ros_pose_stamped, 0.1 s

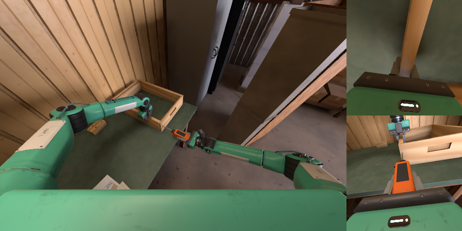R 546 -53 867, 49 83 -26, 87 -50 2, 42. L 691 198 862, 1 0 -100, 86 -50 1, 22. Base. Head 0 50. Camera 134 -1 1579, 64 0 -77, 0 -100 0
right_pose: {position: {x: 0.5456, y: -0.0526, z: 0.8672}, orientation: {x: -0.685, y: -0.403, z: -0.529, w: 0.297}}
right_gripper: {position: 0.0418}
left_pose: {position: {x: 0.6908, y: 0.1983, z: 0.8616}, orientation: {x: 0.867, y: 0.499, z: 0.004, w: 0.002}}
left_gripper: {position: 0.0219}
base: {forward: 0.0000, left: 0.0000, turn_left: 0.000}
head: {pan: -0.001, tilt: 0.873}

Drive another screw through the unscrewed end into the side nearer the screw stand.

right_pose: {position: {x: 0.5517, y: -0.0405, z: 0.8692}, orientation: {x: -0.691, y: -0.395, z: -0.525, w: 0.301}}
right_gripper: {position: 0.0319}
left_pose: {position: {x: 0.6832, y: 0.1861, z: 0.8614}, orientation: {x: 0.867, y: 0.499, z: -0.002, w: -0.005}}
left_gripper: {position: 0.0000}
